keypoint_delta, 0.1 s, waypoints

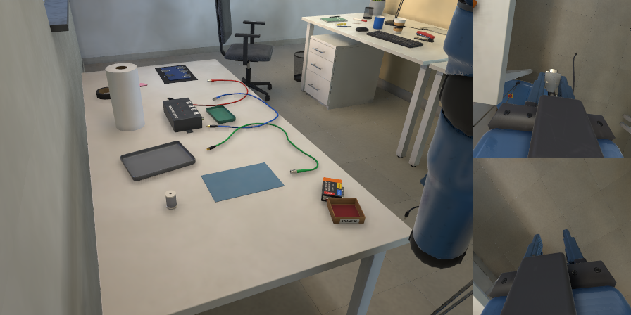R 749 542 1089, 1 93 36, 100 0 -3, 44. L 547 578 816, -17 91 38, 92 0 40, 30. Base. Camera 643, 1 53 85, 100 -1 0

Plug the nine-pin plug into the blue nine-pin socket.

R500501499499498502499499501 L499499500473501488528501512 B500500500
